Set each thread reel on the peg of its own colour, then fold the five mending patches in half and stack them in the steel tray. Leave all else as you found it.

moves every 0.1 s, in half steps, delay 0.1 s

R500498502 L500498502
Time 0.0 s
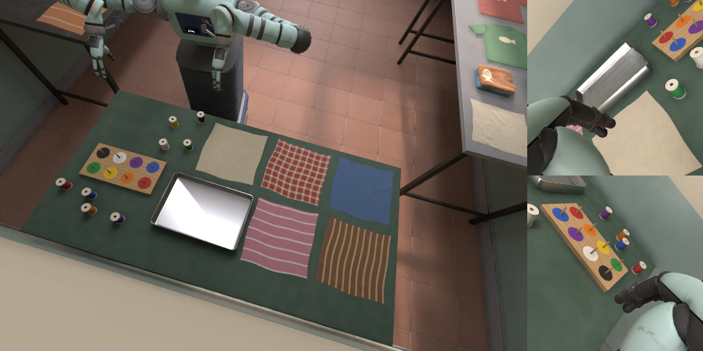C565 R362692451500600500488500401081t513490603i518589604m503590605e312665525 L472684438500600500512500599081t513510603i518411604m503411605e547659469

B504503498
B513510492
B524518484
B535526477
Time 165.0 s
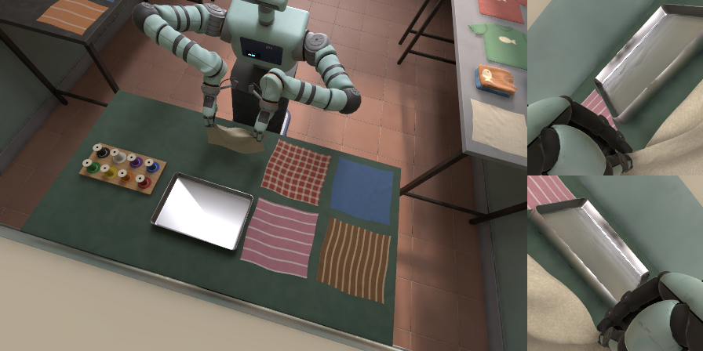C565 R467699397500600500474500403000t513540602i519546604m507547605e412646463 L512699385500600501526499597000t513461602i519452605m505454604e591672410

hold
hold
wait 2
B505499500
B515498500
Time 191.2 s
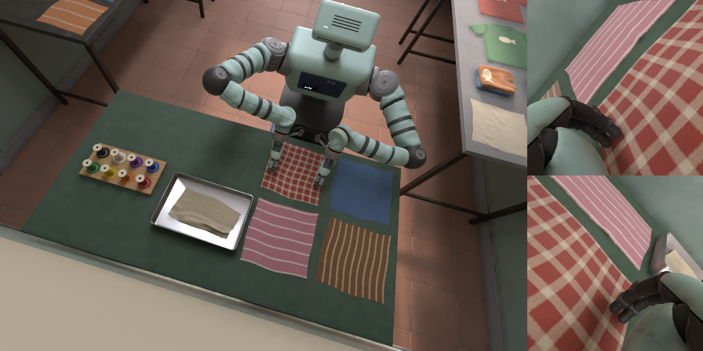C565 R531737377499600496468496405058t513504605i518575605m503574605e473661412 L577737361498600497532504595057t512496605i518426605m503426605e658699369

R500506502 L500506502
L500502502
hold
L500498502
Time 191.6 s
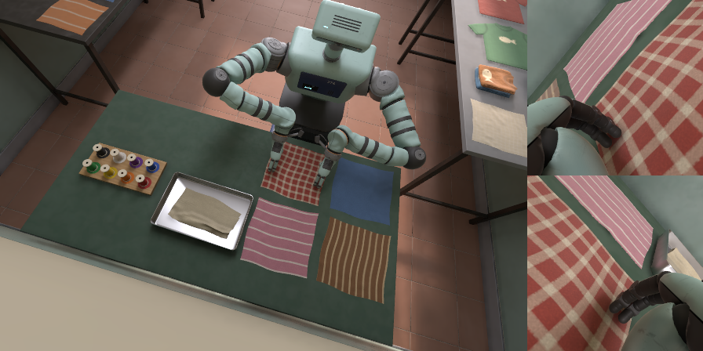C565 R531738377499600496468496405058t513504605i518575605m503574605e474661412 L577739361498600497532504595057t512496605i518426605m503426605e659700370

R500500502 L500500502
R500502502 L500500502
R500502502
L500502502
R498504502t500502500i500498500m500499500 Lt500499500i500502500m500502500
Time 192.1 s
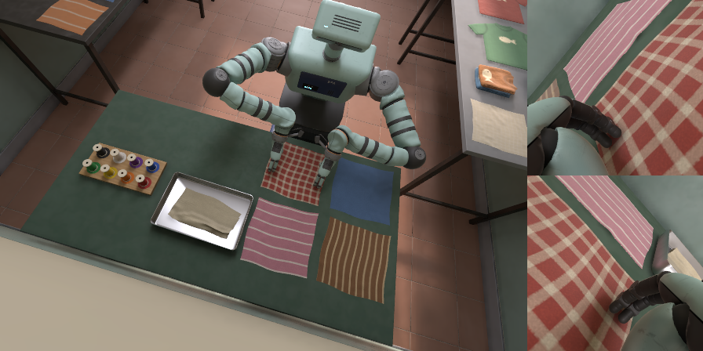C565 R531739377499600496468496405058t512504605i518575605m503574605e474662412 L577739361498600497532504595057t513496605i518426605m503426605e659700370

Rt501505500i500496500m500498500 Lt500494500i499503500
Rt500502500i500497500 Lt500498500i500501500
Rt500506500i500496500m500498500 Lt500493500i500503500m500502500
Rt501518498i500489499m500494499 Lt501481498i500511499m500507499
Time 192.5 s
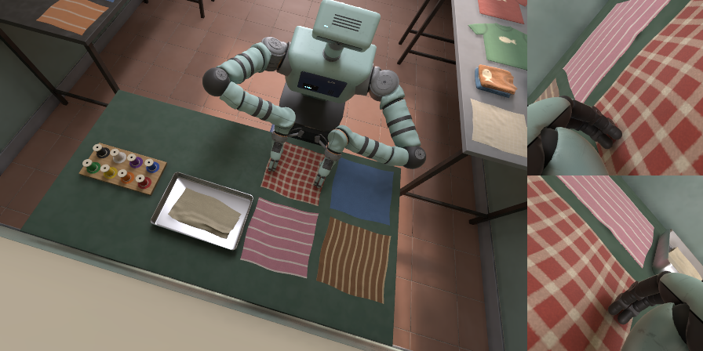C565 R531739377499600497468496405054t513505604i518572605m503573605e473662412 L577739362498600497532503595054t512495604i518428605m503427605e659700370

Rt500504500i500498500m500499500 L500502500t500496500i500502500m500501500
Rt501514499i500493499m500495499 Lt501485499i500507499m500505499
Rt500502500i500504500m500499500 Lt500501500i500497500m500500501
Rt500501500i500501500m500498500 Li500499500m500502500
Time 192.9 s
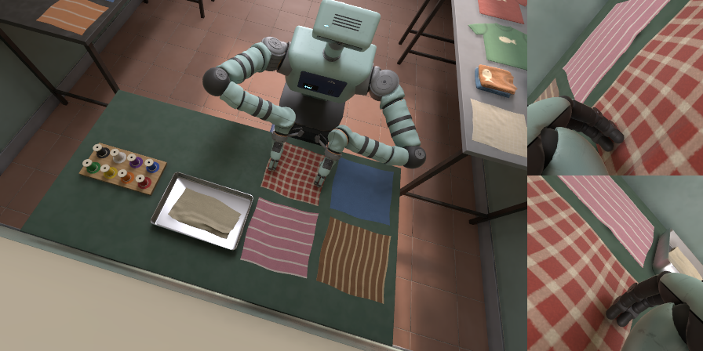C565 R531739377499600497468497405047t513508604i518565605m503569605e473662412 L577739362498600497532503595044t512489604i518434605m503431605e659700370

Rt500505500i500499500 Lt500499500
Rt500513500i500492500m500497500 Lt500497500i500502500m500503500
Rt500507500i500499500 Lt500494500i500503500m500501500
Rt500512500i500496500m500497500 L500504500t501481498i500511499m500505499
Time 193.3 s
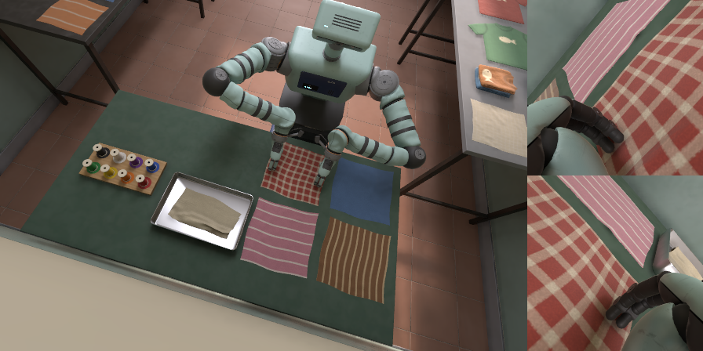C565 R531739377499600497468497405045t513507604i518563605m503567605e473662412 L577739361498600497532503595045t512491604i518433605m503433605e659700370

Rt502526496i499488498m500493499 Lt500498500i500501500m500501500
Rt500509500i500496500m500498500 L500502498t501485498i500507499m500505499
Rt500502500i500507501m500502501 Lt500498500i500495500m500499500
hold
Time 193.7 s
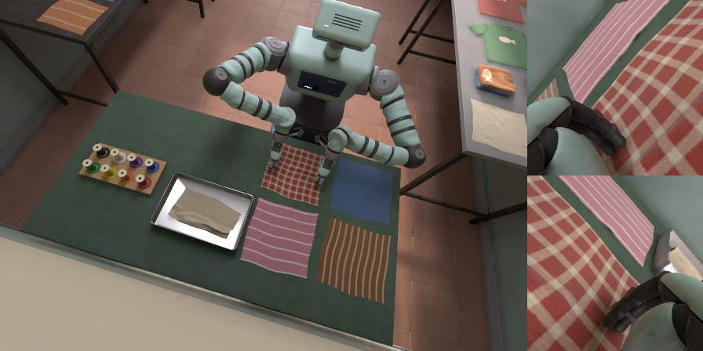C565 R531739377499600497468497405027t513518604i517554604m503561604e473662412 L577739362498600497532503595037t512487604i518439605m503437605e659700370

Rt500496500m500502500 L500504500i500495501
Rt500499501i501500500m500499500 Lt500497501i500500501m500501501
Rt500500501i500498500 L500502502t501492500i500505500m500502500
Rt500507499i500494499m500497499 Lt500498500i500502500m500501500
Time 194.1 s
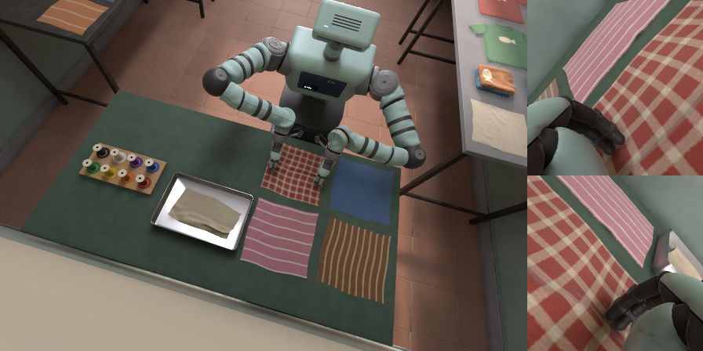C565 R531739377499600496468496405036t513515604i518564605m503564605e473662412 L577739361498600497532503595038t512486604i518436605m503436605e659700370

Rt501513497i499491498m500495498
Rt501516497i499490498m500494499 Li500501500m500502500
Rt502520495i500490498m500494499 Lt501492499i500505499
Rt501513497 Lt500498500i500501500
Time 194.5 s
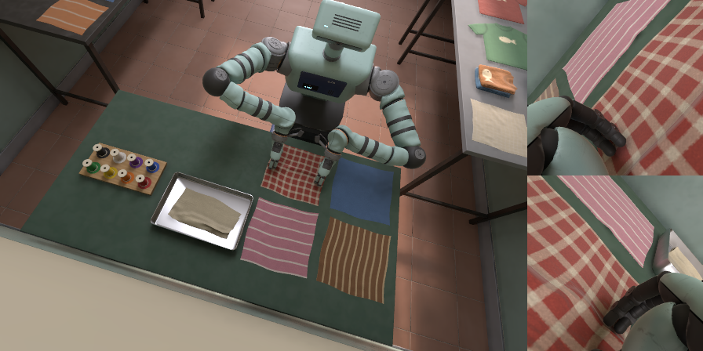C565 R531739377499600496468496405022t513523603i517555604m503559604e473662412 L577739362498600497532503595035t512486604i518438605m503438605e659700370

R500502500t500504499i500497500m500497500 Lt501492499i500504499m500502500
Rt499496502i500500501 Lt502481496i500510498m500505499
R500502502t499495502i500501501m500499501 Lt501493500i500503500m500501500
R500504502t499495502i500502501 Lt500500501i500495501m500498500
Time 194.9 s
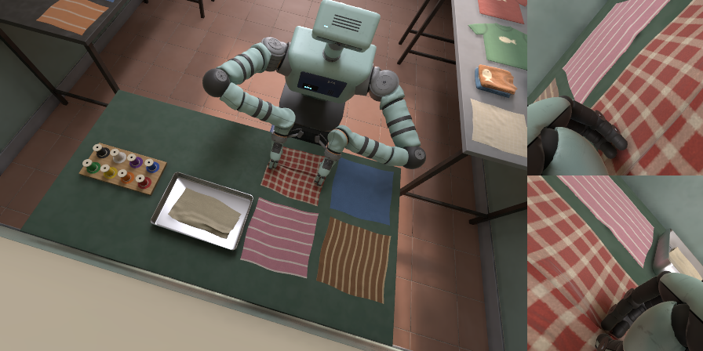C565 R531739377499600496468496405007t514533601i517551604m503555604e474662412 L577739362498600497532503595027t512482604i518445604m503441605e659700370

Rt499495502 L500502500m500497501
Rt499494502 Lt500506501
Ri500503501 Lt500506501
Rm500500501 Lt500503501i500501500m500502500
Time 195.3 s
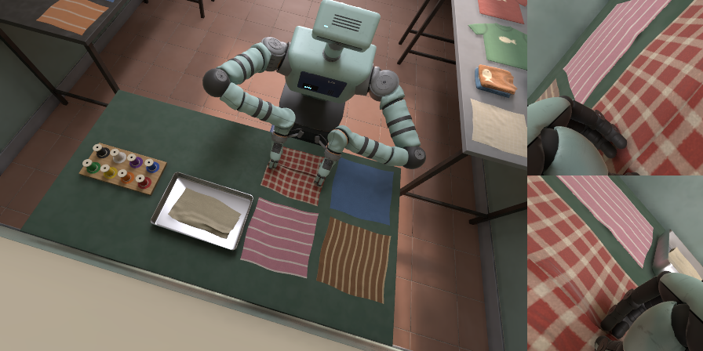C565 R531739376499600496468495405008t514532602i517551604m503554604e474662412 L577739361498600497532504595026t513478604i518440605m503439605e659700370

Rt499492502i500504501m500501501
Rt499490502i500506501m500503501 Lt500503501
Rt499488502i500507501m500504501 Lt500504501
Rt499488502i500507501m500504501
Rt499487503i501507501m500505501 Lt500505500
